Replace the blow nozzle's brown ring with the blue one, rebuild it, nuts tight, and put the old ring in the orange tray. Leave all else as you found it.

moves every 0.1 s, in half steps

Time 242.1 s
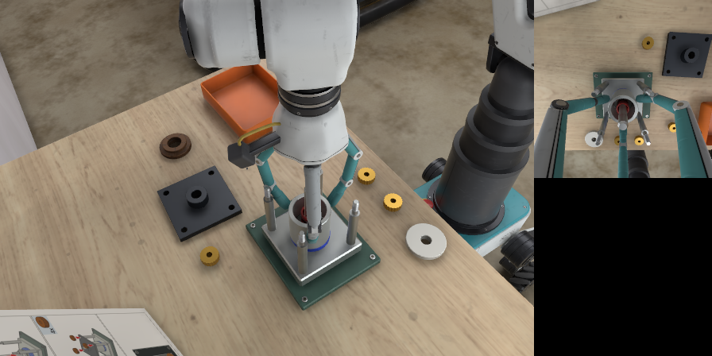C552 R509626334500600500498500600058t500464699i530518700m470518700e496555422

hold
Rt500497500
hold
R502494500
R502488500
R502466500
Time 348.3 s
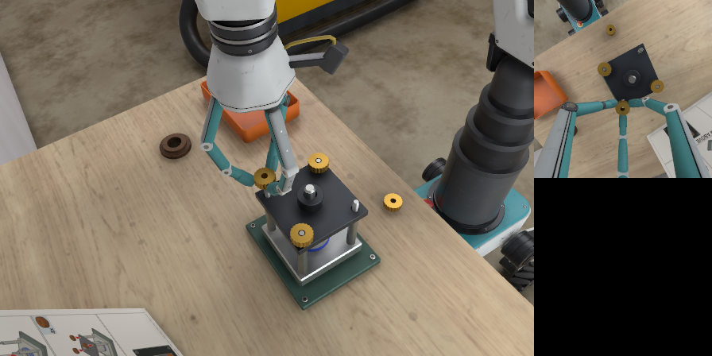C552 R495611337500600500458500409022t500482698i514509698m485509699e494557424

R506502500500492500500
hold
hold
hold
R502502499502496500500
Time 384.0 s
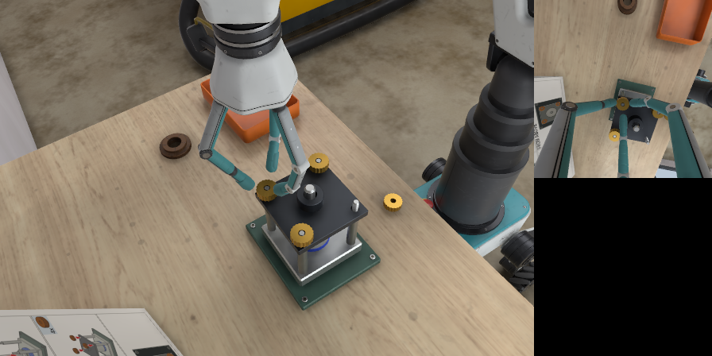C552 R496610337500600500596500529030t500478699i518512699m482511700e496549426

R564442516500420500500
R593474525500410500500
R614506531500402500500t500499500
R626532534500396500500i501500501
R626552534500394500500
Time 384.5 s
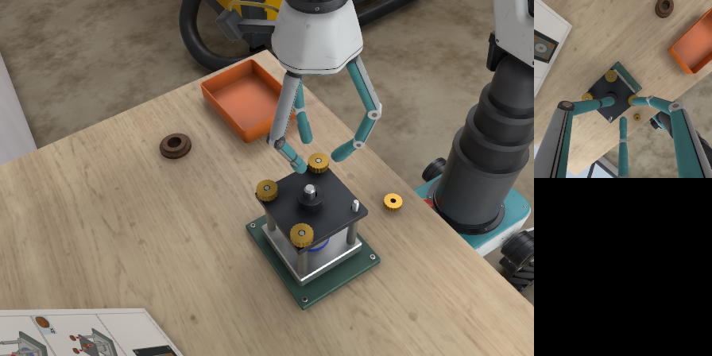C552 R513605342499600499560501580039t500474699i522513699m478513700e495548428

R620568532500392500500
R612582530500392500500
R602594528500394498500
R589602524502398499500
R570606518502404499500e494562484
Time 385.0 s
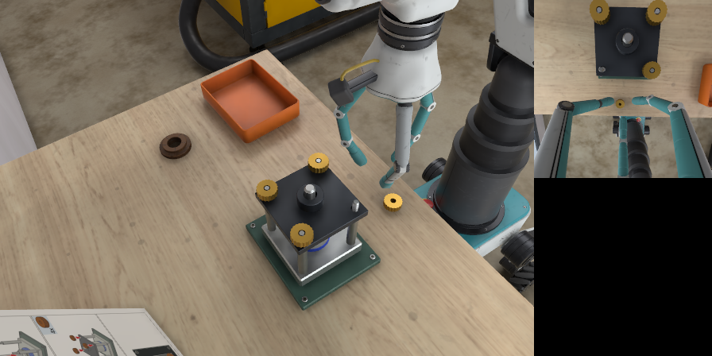C552 R535622348499600499489501599039t500474699i523513700m478513700e493558426

R550596513500410500500
R529574507500418500500
R516548504500434500500
R508524502500458498500
R504510499
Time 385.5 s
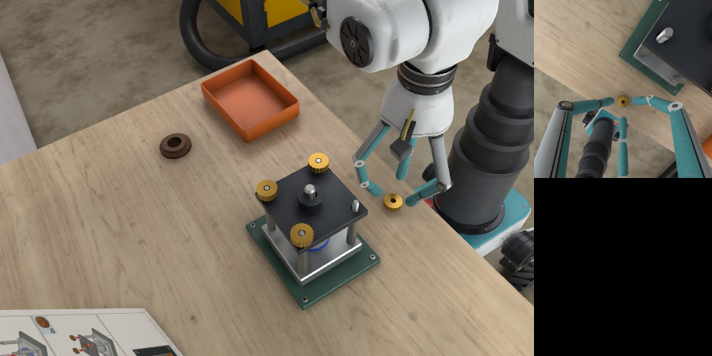C552 R541637349500600500440500580039t500474699i523513700m478513700e493566424

R502502499500492500500
hold
hold
R502518499
R502536500
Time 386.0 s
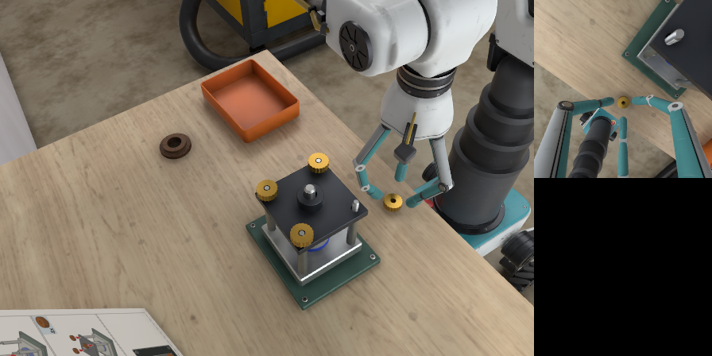C552 R541638349500600500437500578039t500474699i523513700m478513700e493567424

R502544500
R502536500
R502522500
hold
hold
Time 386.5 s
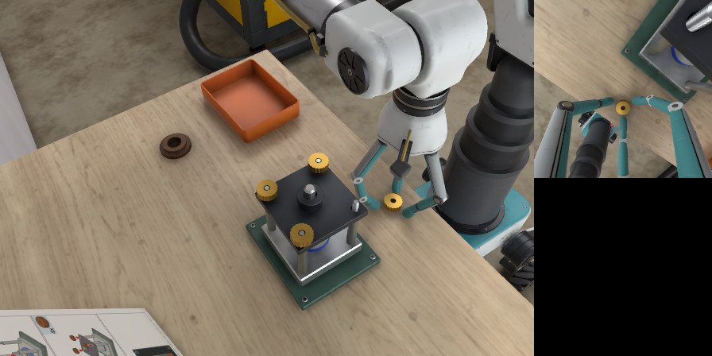C552 R541645350500600500437500578039t500474699i523513700m478513700e492571424

hold
R502498499
hold
Rt500505500i495497500m505497500
Rt500511500i490494500m510494500
Rt500502500i496497499m504497499
Rt500507498i489494497m510494497
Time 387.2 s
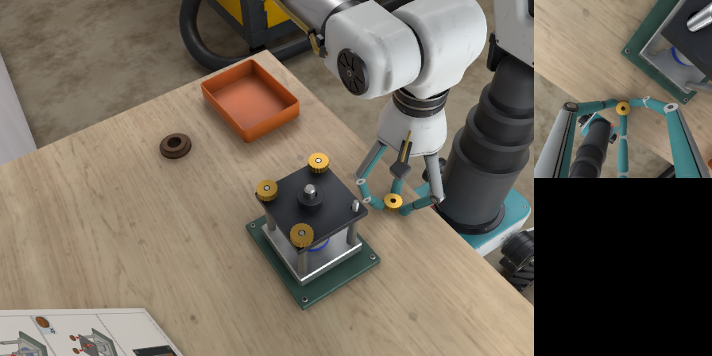C552 R541645349500600500437500578026t500481700i517510700m484510700e492571424

Rt500512495i483490493m516491493
Rt500516495i481489493m519489493
R502488499500494500500t500514496
R502470499500484500500
R499448496500464500500t500512497i481490493
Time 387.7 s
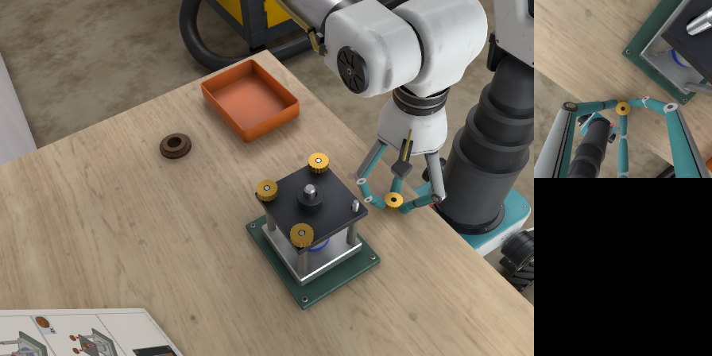C552 R541643349500600500435500576022t500482698i515509699m486509698e492570424

R494430490500440500500
R487420484500418500500
R483416477500402500500
R478416474500390500500
R475418469500380500500
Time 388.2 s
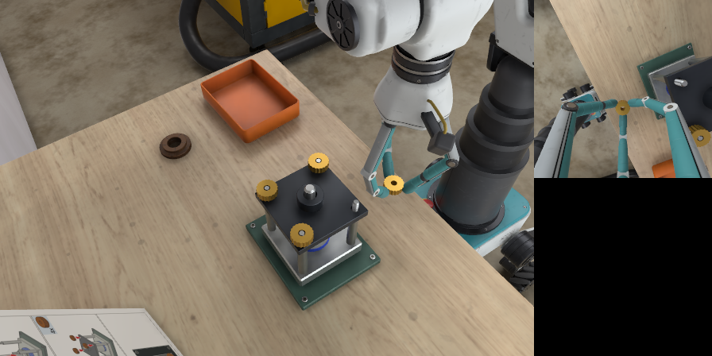C552 R538628346501600500405501530022t500482698i515508699m486509698e494564423

R471420466500374500500
R468424463500372500500
R465424460500372500500
R463430458500372500500e519458482
R460438455500376502500e521452483
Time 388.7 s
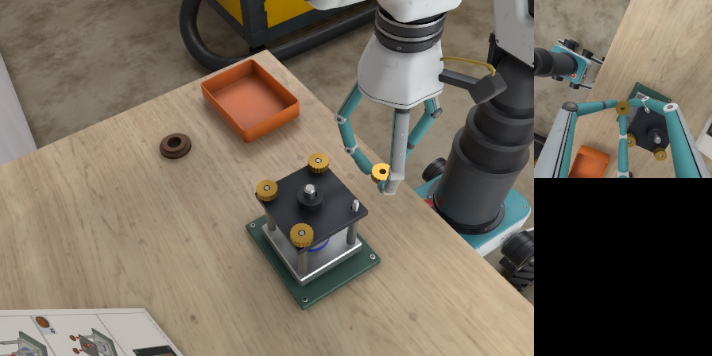C552 R531613339501600500416501445022t500482698i515508699m486509698e497558419

R456452452500382502500e521462481
R462476455498392501500e516488477
R470508464500404500500e508510484
R483524477500426500500
R492522490500454500500
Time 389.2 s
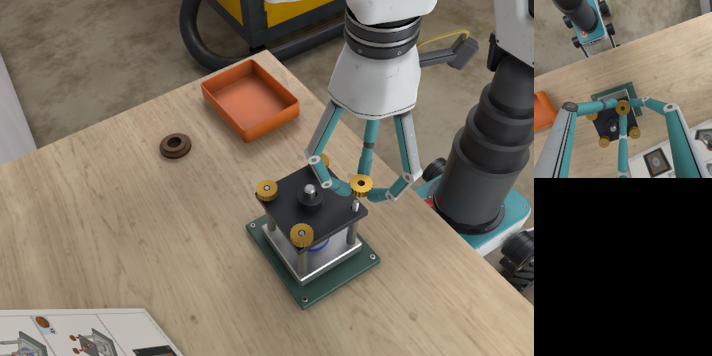C552 R523609331501600501474501403022t500482698i515508699m486509698e500555414

R499510496500478502500
hold
hold
hold
hold
R502502499500496500500
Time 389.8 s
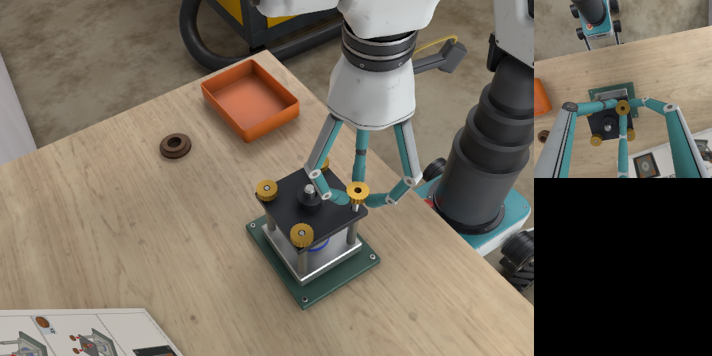C552 R523611330500600500484500401022t500482698i515508699m486509698e500556414

R502506499500490500500
R502510499500488500500
R502510499500486500500
R502512499500486500500
R504512499500486500500
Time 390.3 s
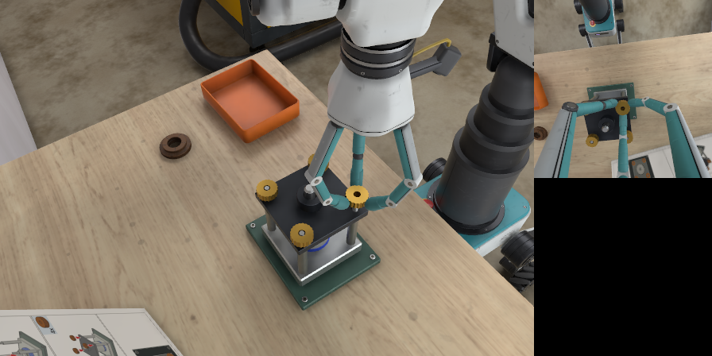C552 R523613330500600500491500400022t500482698i515508699m486509698e499557414

R504512499
R504512501500498500500
R502508500500514500500
R502504500500534500500
R502500499500570500500
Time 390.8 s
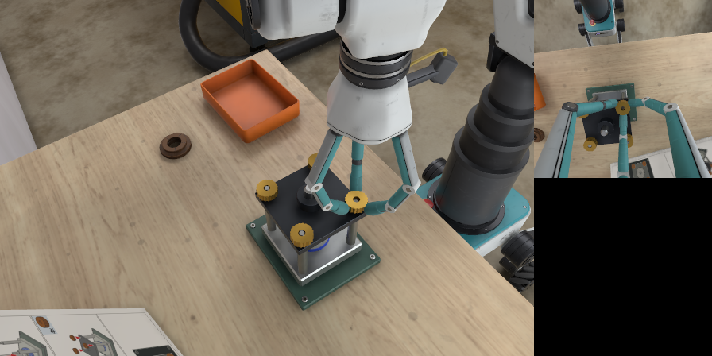C552 R523616330500600500488500401022t500482698i515508699m486509699e499559414

R504498501500606500500i480492492m516489493
R504498499500630502500
R504498499500640502500
R504498499500644500500
R502498500500646500500
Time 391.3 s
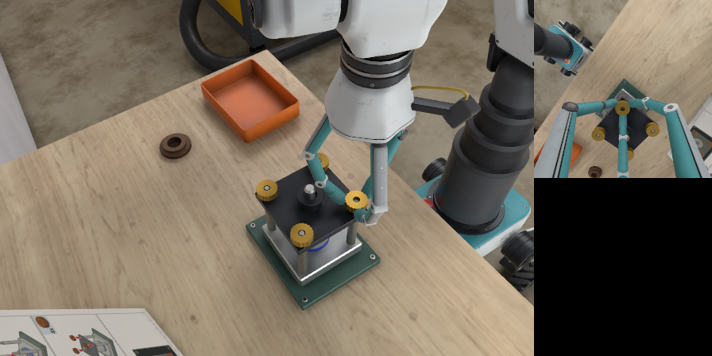C552 R523616330500600500418500443022t500482698i514509699m485509699e499557415

R502498500500646500500i482491493m518489493
R502498499500646500500e501486504
R502498499500646500500
R502498499500646500500
R504498499500646500500
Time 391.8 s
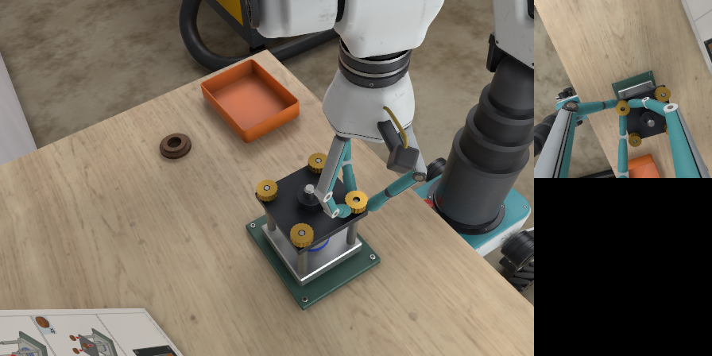C552 R523616330501600500409501540022t500482698i514509699m485509699e499554416

R504498499500648500500
R502498499500648500500
R502498499500646500500
R502498499502646500500
R502498499502646500500e508476502
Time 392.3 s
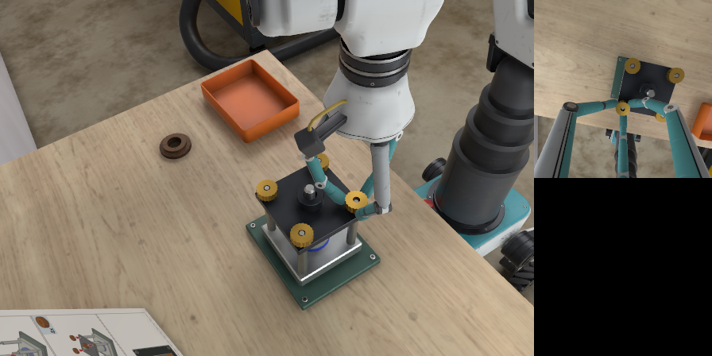C552 R523616330500600500487500599022t500482698i514509699m485509699e500551416

R502498499502646500500
R502498499500646502500
R502498499500646502500i482489493m519489493
R502498499500648500500
R502498499500648500500
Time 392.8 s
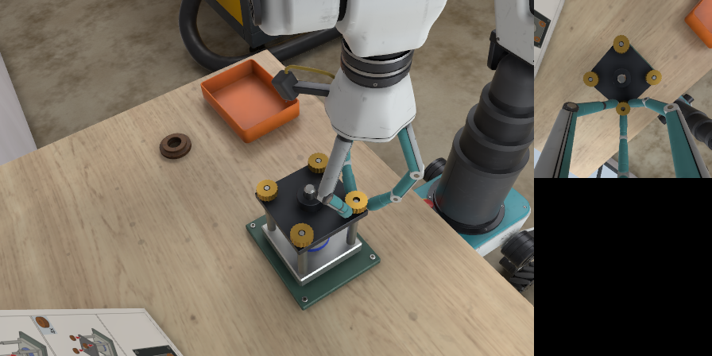C552 R523616330500600500578500562022t500483698i515509699m486510699e501546417

R502498499500646500500
R502498499500646500500
R502498499500646500500i480491493m517488493
R502498499500646500500
R502498500500646500500e512472501
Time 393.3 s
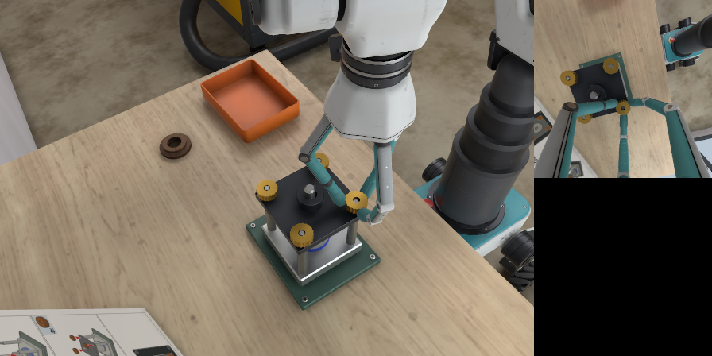C552 R523616330500600500594500466022t500483698i516509699m486510699e503542417

R502498500500646500500
R502498500500640500500
R502498500500602500500
hold
Ri479492492m516488493
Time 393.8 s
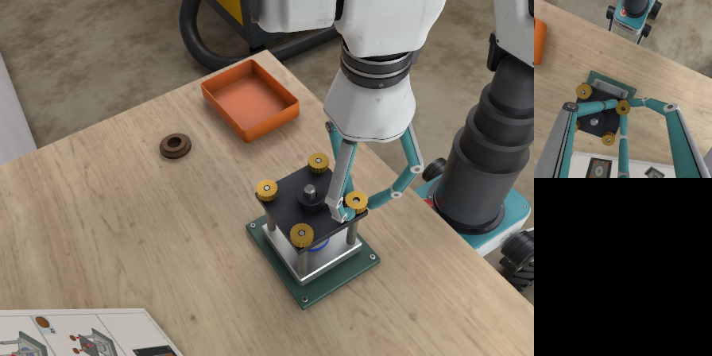C552 R523616330500600500538500408022t500482698i515509699m486509699e505537418

R502498499500508500500
hold
hold
hold
R502498500500494500500t500506499i490495497m509494497
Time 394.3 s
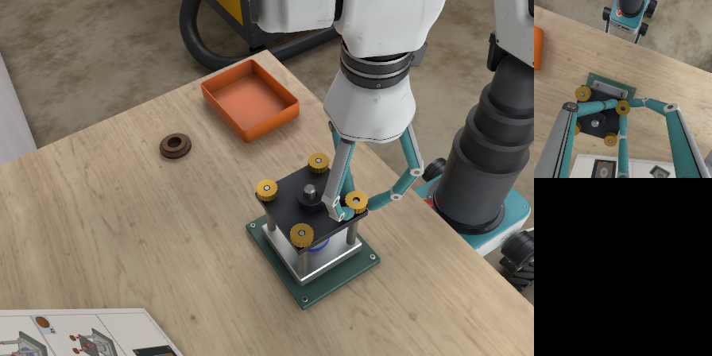C552 R523616330500600500535500406022t500482699i515509699m486509699e505537418

R502498500500482500500t500501500i500500501m500500501
R502498500500440500500t500499500i501501500m499501500
R504498501500396500500t500499500i501501500m499501500
R504498499500364500500t500498499i501500499m499501499
R504498499500348500500t500497499i502500499m498501499
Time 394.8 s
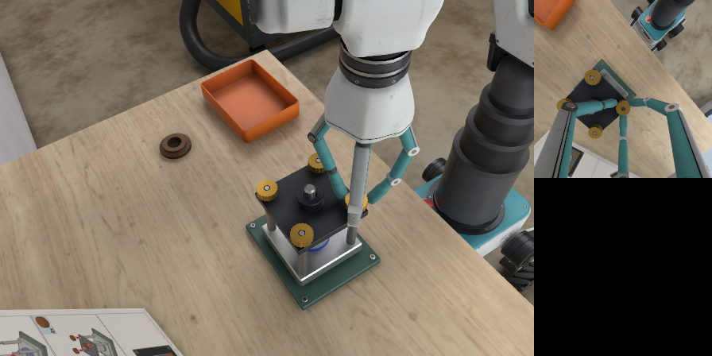C552 R523616330500600500580500441027t500480698i517511699m483510699e503540418

R504498499500342500500t500498500
R502498499500342502500i502501500
R502498500500342502500t500499501i502501501m498501501
R502498499500340502500t500498501i502501501m498501501
R504498501500340500500m498501501
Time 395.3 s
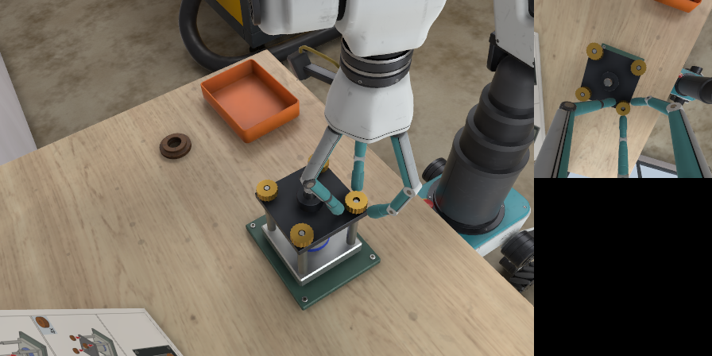C552 R523616330500600500589500546034t500477699i520512700m480512699e501546417

R502498499500340500500i501500500
R502498499500342500500t500499500e495520497
R502498499500340500500m499500500
R502498499500340502500
R504498501500340500500
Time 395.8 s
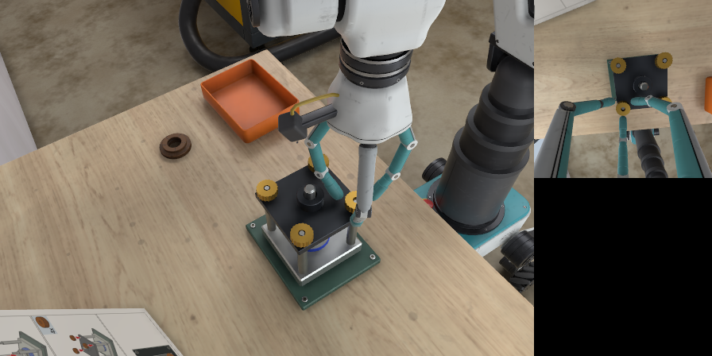C552 R523616330500600500497500600035t500476700i521512700m479512700e500550416

R504498501500340500500
R502498500500342500500
R502498499500342500500
R502500499500340500500
R504498499500340500500
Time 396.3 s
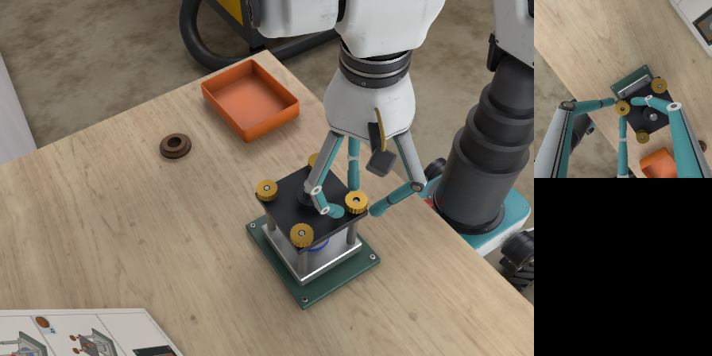C552 R523616330500600500409500542036t500476700i521512700m479512700e499554415

R504498501500340500500
R504498501500340500500e498512500
R504500499500340500500
R502498499500340500500
R502498499500340500500
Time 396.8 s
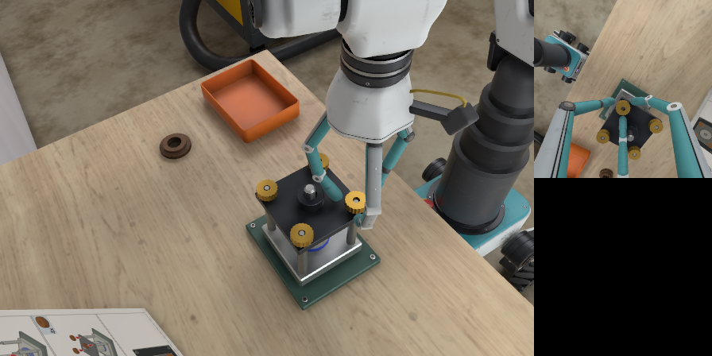C552 R523616330500600500423500436036t500476700i521512700m479512700e499557415

R502498499500342500500
R502498499500350500500
R504498499500390500500
hold
R504500501500474500500
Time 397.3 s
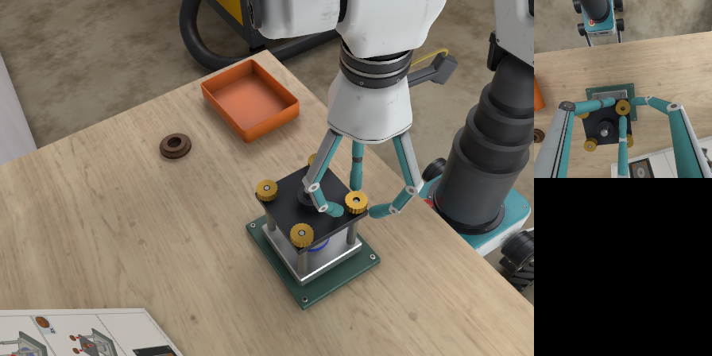C552 R523616330500600500492500400036t500476700i521512700m479512700e499559414

hold
R502498500
hold
R502498499
R502498499500502500500t500505500i495497500m504498500
R504498499500506500500
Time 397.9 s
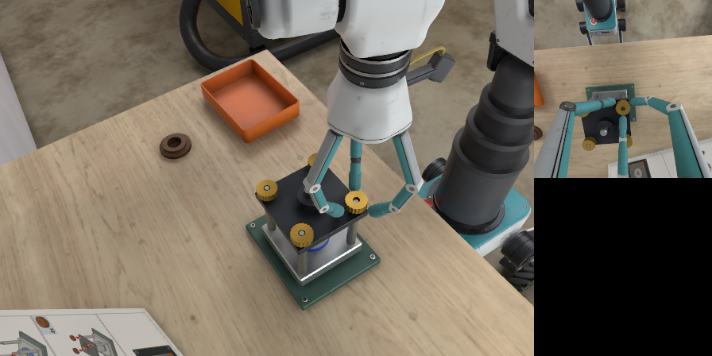C552 R523616330500600500494500400031t500478700i518511700m481511700e499559415

R504498499500516500500t500505500m504498500
R504498499500530500500t500505500i496497500m504498500
R502498500501558502500t500501499i498499499m501499499
R502498500501592502500t500506498i492496497m507496497
R502498499500620500500t500510496i486493494m512492495
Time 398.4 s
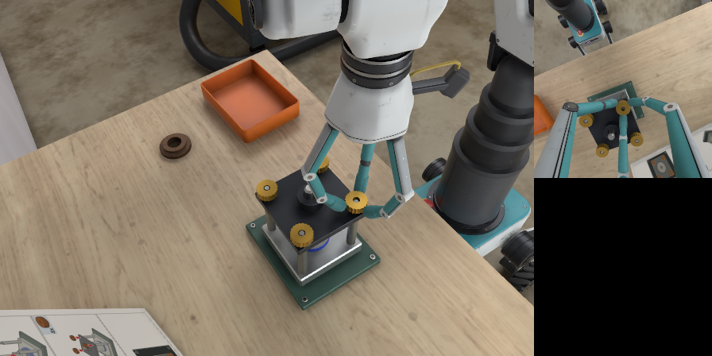C552 R523616330500600500458500409024t500482699i516508699m484510699e499559414

R502498499500634500500t500511496i483493494m513491495
R502498499500640500500e501486504
R502498499500644500500m513491495
R502498500500644500500t500511497i483493494m514491495
R502498500500646500500
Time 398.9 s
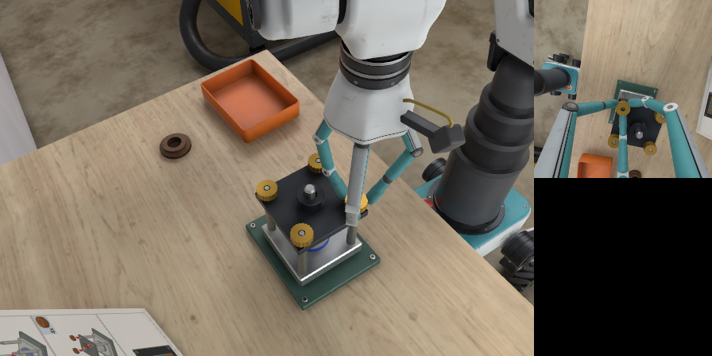C552 R523616330501600500401501485022t500483698i515508699m485509699e499556415

R502498500500644500500
R502498500500646500500
R502498500500644502500
R502498500502644500500
R502498500502644500500
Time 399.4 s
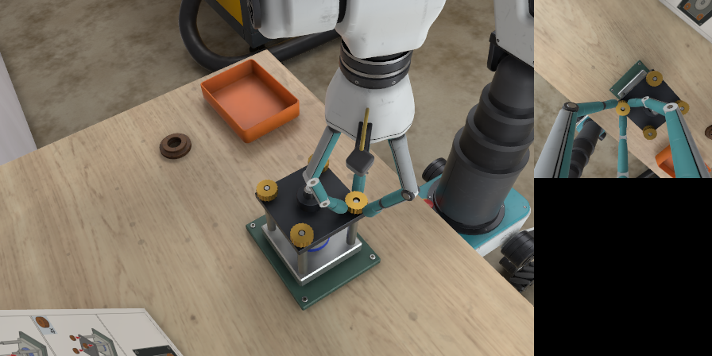C552 R523616330500600500435500576022t500483698i515508699m485509699e499554416

R502498499500646500500
R502498500500646502500e503482503
R504498501500646502500
R504498501500644500500t500509497i485494495m513492495
R502498499500644500500
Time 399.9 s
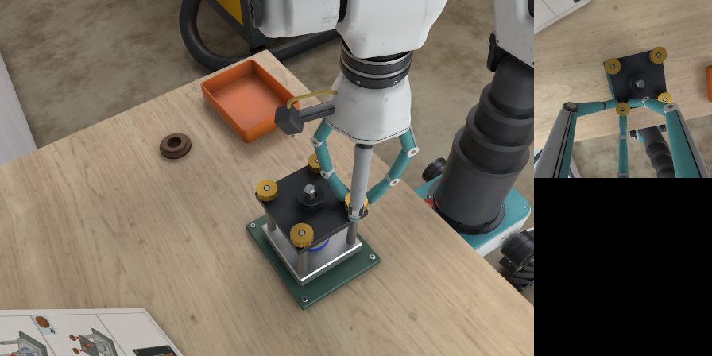C552 R523616330500600500530500595022t500483698i515508699m484509699e500550417

R502498499500644500500
R504498499500646500500
R504498499500646500500e508474502
R504498499500644500500
R504498499500644500500
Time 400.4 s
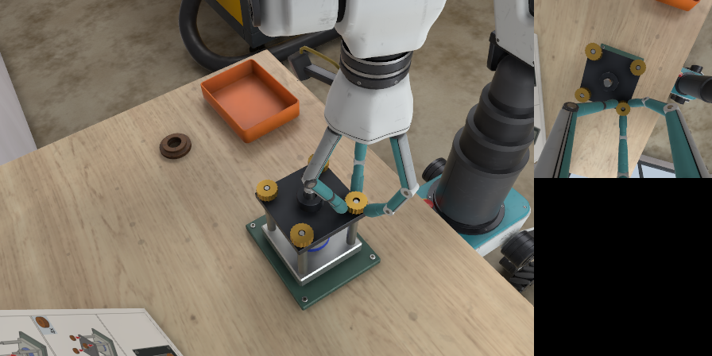C552 R523616330500600500597500525022t500483698i515509699m485509699e501546417

R502498499500644500500
R502498499500644500500
R502498499500646500500
R502496499500646500500t500511497i482493493m516491494
R502498499500646500500i481493493
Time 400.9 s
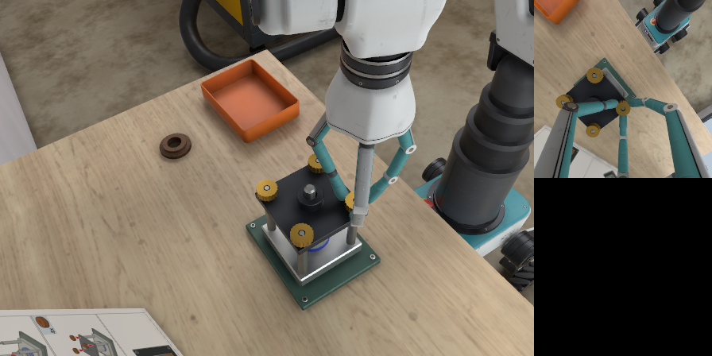C552 R523616330500600500572500431022t500483698i515509699m485509699e503541417

R502498499500620500500t500513496i479491492m518489493
R502498499500576500500t500514496i478491492m519488493
R502498499500538500500
Rm519489493
hold
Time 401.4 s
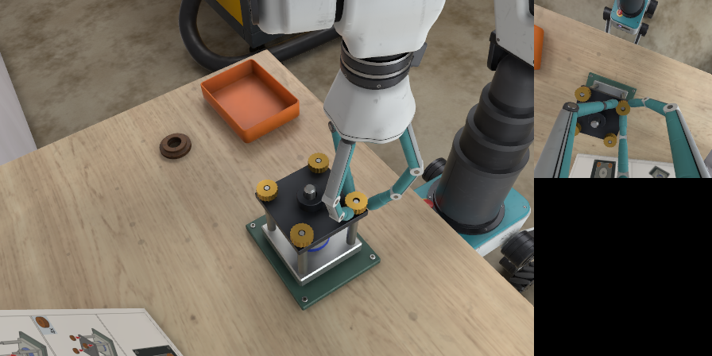C552 R523616330500600500536500407022t500483698i515509699m485509699e504538418

hold
hold
R502498499500494500500t500511497i483493494m514492495
R502498499500480500500t500504499i494498498m505497498
R502498499500440500500t500499500i501500500m499500500
R502498499500396500500t500499500i501501500m499501500
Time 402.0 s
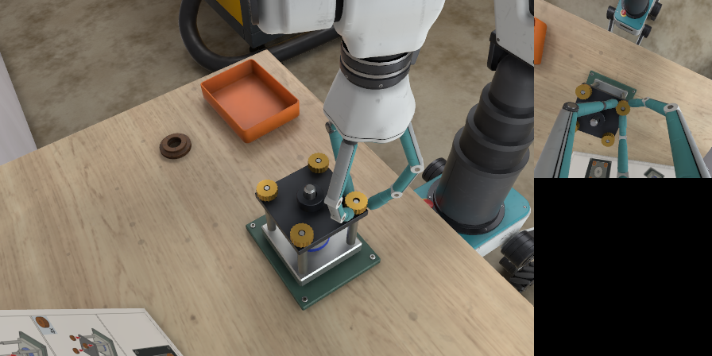C552 R523616330500600500546500411024t500482699i515509699m484509699e504539418

R502498499500364500500t500498500i502500500m499502500
R502498499500348500500t500498500i502500500m499502500
R502498499500342502500t500497500i503501500m498502500
R502498500500342502500t500498500i502501500
R504498501500340502500t500498500i502501500m498501500e492520498
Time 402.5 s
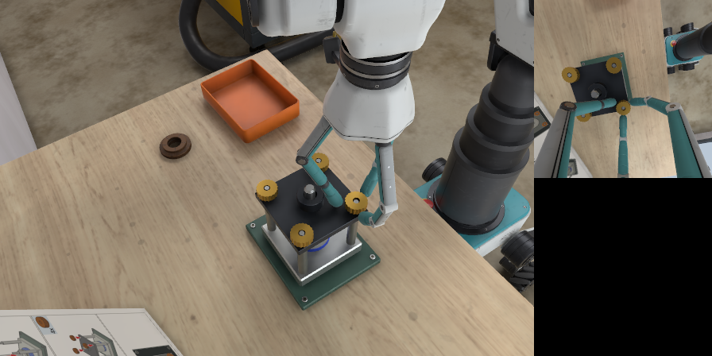C552 R523616330500600500600500493031t500478699i519511699m481511699e502545417

R504498501500340500500i502501500m498501500
R504498501500340500500t500498500
R502498499500342500500
R502498499500342500500
R502498499500340500500
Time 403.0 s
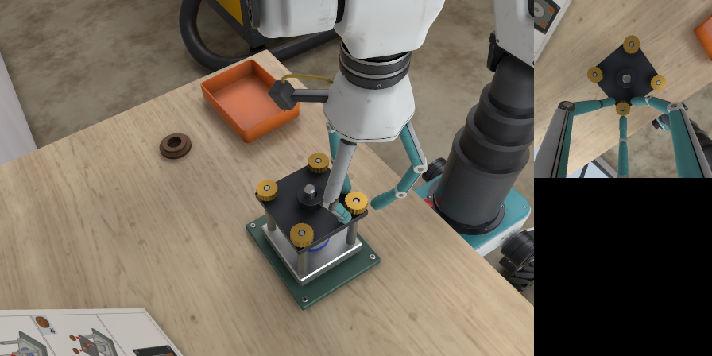C552 R523616330500600500551500586035t500476699i521512699m479512699e500549417

R502498499500340502500
R504498501500340500500
R502498500500340500500
R504498499500340500500
R502500499500340500500
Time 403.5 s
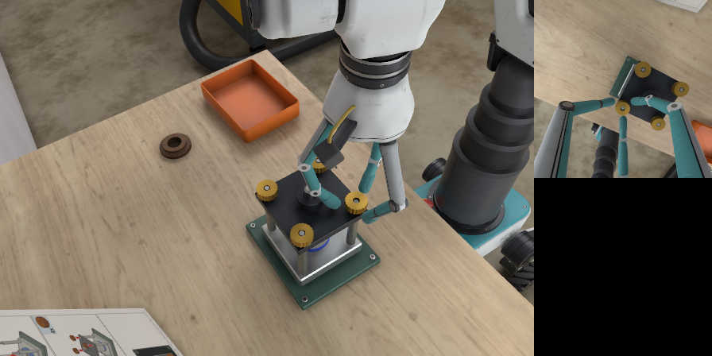C552 R523616330500600500444500583036t500476699i521512699m479512699e499554416

R504498499500342500500
R502498500500342500500e499510498
R502498500500340500500
R502498499500340500500
R504498499500340500500
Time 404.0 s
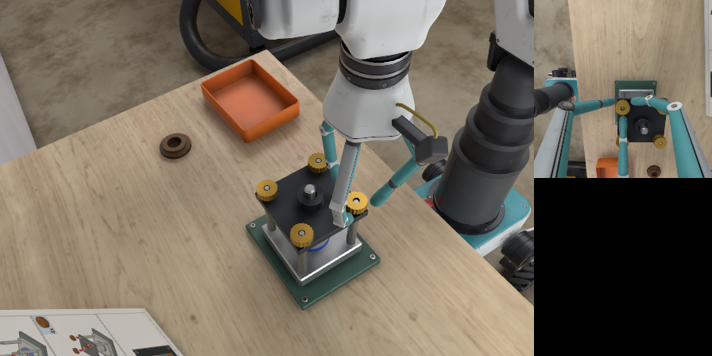C552 R522616330500600500401500486036t500476699i521512699m479512699e499556415

R504498499500340500500
R504498499500340500500
R504498501500340500500
R502500500500350500500
R502498499500390500500
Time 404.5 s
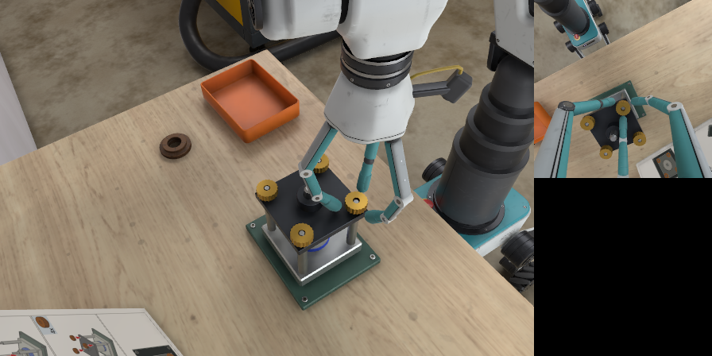C552 R523616330500600500468500405036t500476699i521512699m479512699e499559415

R502498499
hold
hold
hold
hold
R502498500500504500500t500504500i496498500m503498500
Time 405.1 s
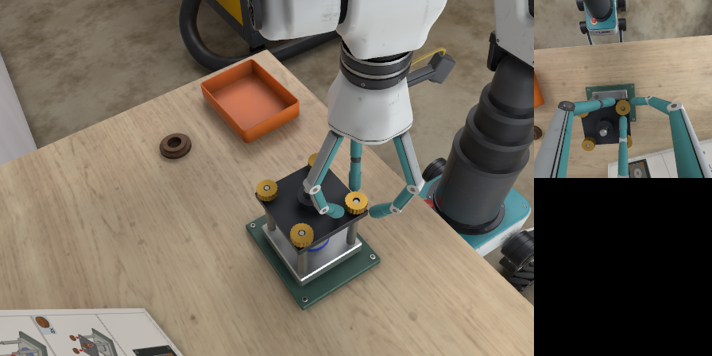C552 R523616330500600500494500400036t500476699i521512699m479512699e499559414

R502498500500510500500t500509500
R502498500500522500500t500504500i496498500
R504498499500540500500t500503500i496498500m503498500
R504498499500574500500t500498500i496497500m503498500
R502500499500606500500i499500500
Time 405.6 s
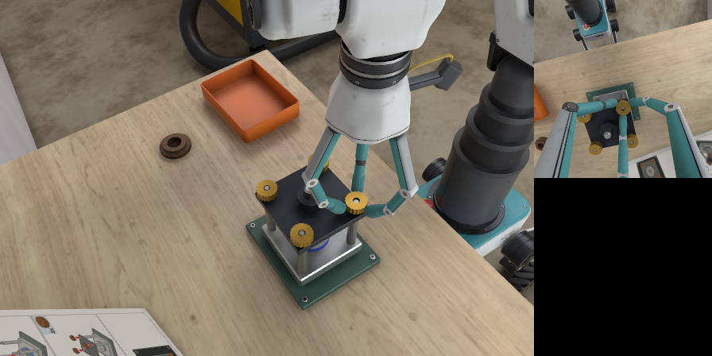C552 R523616330500600500474500404026t500481699i517509700m483510699e499559415

R502500499500628500500t500502500i496499499
R502498500500640500500t500509498i488495496m510493497
R502498500500644500500t500515495i481489492m517489493e501482502
R502498499502644500500t500516494i478488491m520488492
R502498499502644500500
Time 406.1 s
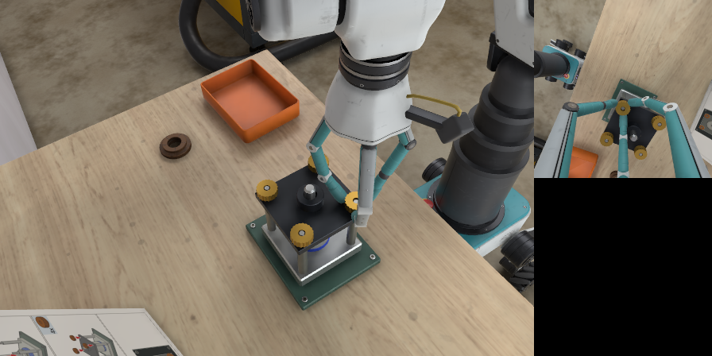C552 R523616330500600500406500465022t500483698i516508699m486509699e499557415

R502496499500644500500t500510497i485493494m512492495
R502496500500644502500i485493495
R502496500500646502500
R502496500500646500500
R502498500500646500500
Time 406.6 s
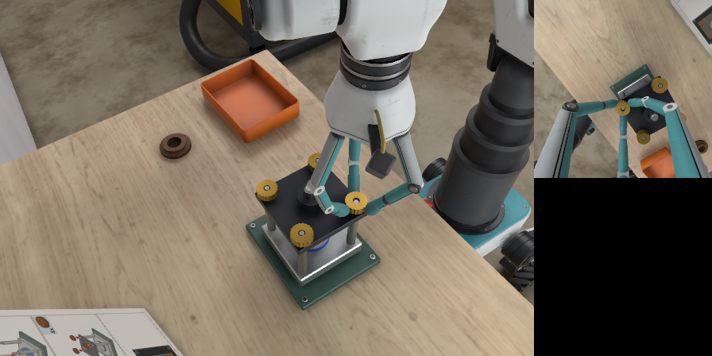C552 R523616330500600500421500561022t500482699i515508699m485509699e499554416

R502498499500644500500
R502496499500644500500
R502496499500644500500
R504498501500646500500
R504498501500646500500
